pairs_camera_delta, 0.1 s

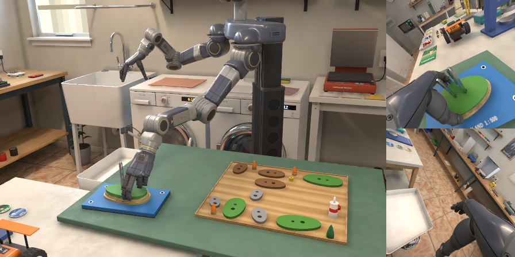R -300 -255 1922, 3 94 33, -98 10 -19, 96, tips 15 -12 123, 21 106 124, 4 106 125, -13 107 122, -28 104 102. L -205 209 1274, -16 92 37, 27 -32 91, 77, tips 15 1 124, 24 -92 125, 6 -90 125, -10 -43 56, -22 -42 50. Base. Camera 657, -3 -94 -33

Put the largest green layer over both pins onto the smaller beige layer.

R: position x=+0 y=+0 z=+0 | L: position x=+0 y=+1 z=+0 rotation rx=-0.1 ry=-0.1 rz=+0.1 grip=-15 thumb thumb_x=+0 thumb_y=-9 thumb_z=+1 index index_x=+0 index_y=+4 index_z=+1 middle middle_x=+0 middle_y=+4 middle_z=+0 ring ring_x=+0 ring_y=+0 ring_z=+0 little little_x=+0 little_y=+0 little_z=+0 | base forward=+0 left=+0 turn_left=+0.0
